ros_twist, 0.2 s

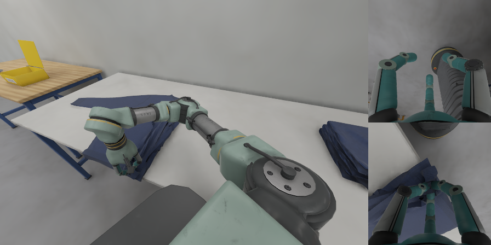R 412 -56 37, 0 0 -100, 53 85 0, 3, tips 0 -7 146, 10 6 146, -6 7 146. L 486 378 158, 0 -1 -100, 61 -79 1, 60, tips 0 38 146, 33 -19 147, -32 -19 146. Base. Head -41 41. Camera 90 -53 490, 57 -49 -66, -65 -76 0

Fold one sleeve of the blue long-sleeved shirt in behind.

right_twist: {linear: {x: 0.000, y: 0.000, z: 0.000}, angular: {x: 0.00, y: 0.00, z: 0.00}}
right_gripper: {position: 0.052}
right_thumb: {thumb_x: 0.000, thumb_y: -0.137, thumb_z: 0.023}
right_index: {index_x: 0.134, index_y: 0.076, index_z: 0.036}
right_middle: {middle_x: -0.140, middle_y: 0.080, middle_z: 0.038}
left_twist: {linear: {x: 0.000, y: 0.000, z: 0.000}, angular: {x: 0.00, y: 0.00, z: 0.00}}
left_gripper: {position: 0.060}
left_thumb: {thumb_x: 0.000, thumb_y: 0.000, thumb_z: 0.000}
left_index: {index_x: 0.000, index_y: 0.000, index_z: 0.000}
left_middle: {middle_x: 0.000, middle_y: 0.000, middle_z: 0.000}
cmd_vel: {linear: {x: 0.000, y: 0.000}, angular: {z: 0.00}}
head: {pan: 0.00, tilt: 0.00}
